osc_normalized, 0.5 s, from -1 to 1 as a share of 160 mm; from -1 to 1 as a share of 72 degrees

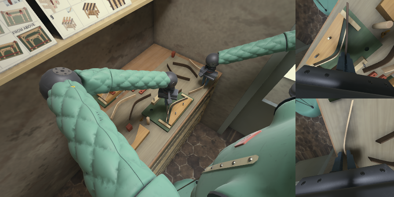R 531 -560 67, 0 0 -100, 99 14 0, 13. L 564 -202 121, -1 0 -100, 81 58 -1, 4. Base. Camera 199 224 914, 48 -36 -80, -66 -75 -5

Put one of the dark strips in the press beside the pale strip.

[0.001, 0.000, -0.001, 0.000, 0.000, 0.000, 0.76, 0.075, -0.131, -0.168, 0.042, 0.010, -0.166, 0.99, 0.000, 0.000, 0.000]
